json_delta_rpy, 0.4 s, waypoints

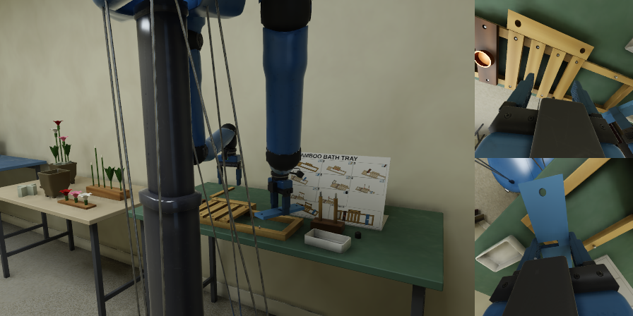R 392 90 893, -1 -1 -100, 15 99 -1, 58. L 379 381 955, 0 0 -100, 48 -88 0, 76. Base. Camera -507 -740 1306, 63 76 -17, 77 -64 -2

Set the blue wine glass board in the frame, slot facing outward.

{"right": {"position": {"x": 2.9, "y": 43.9, "z": -9.7}, "rotation": {"roll": 0.3, "pitch": -0.3, "yaw": 17.5}, "grip": 0.51}, "left": {"position": {"x": -0.2, "y": -0.2, "z": 0.1}}, "base": {"forward": 0.1, "left": 0.1, "turn_left": 0.0}}
